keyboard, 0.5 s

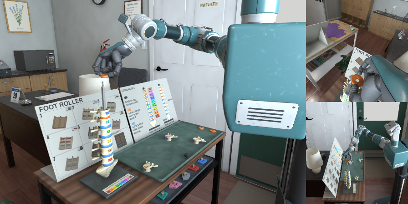R -167 121 751, -19 90 -40, -91 0 42, 14, tips 17 27 107, 17 66 108, 6 45 62, -10 43 56, -22 42 51. Base. Camera 522, 0 27 96, 100 1 0

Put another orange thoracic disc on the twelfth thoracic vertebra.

> a5 f16 s10 e1 x14
